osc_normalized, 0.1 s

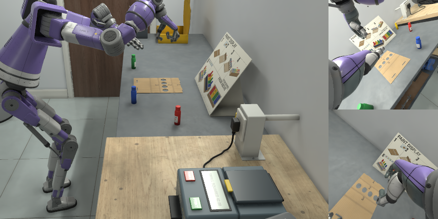R 583 -333 1081, -17 5 -98, 95 -26 -17, 25, tips 16 19 106, 16 75 107, 6 43 74, -10 41 66. L 403 -191 1011, 4 -9 -99, -73 68 -10, 28, tips 56 -104 74, 26 -140 101, 5 -153 102, -17 -145 97. Base. Camera -116 -1782 1566, 38 79 -47, 91 -42 3

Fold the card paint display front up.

[0.001, 0.003, -0.074, 0.000, 0.000, 0.000, 0.48, 0.000, 0.000, 0.000, 0.000, 0.000, 0.000, 0.000, 0.000, 0.000, 0.000, 0.000, 0.000, 0.002, 0.002, -0.063, 0.000, 0.000, 0.000, 0.42, 0.000, 0.000, 0.000, 0.000, 0.000, 0.000, 0.000, 0.000, 0.000, 0.000, 0.000, 0.000, 0.000, 0.000, 0.000]
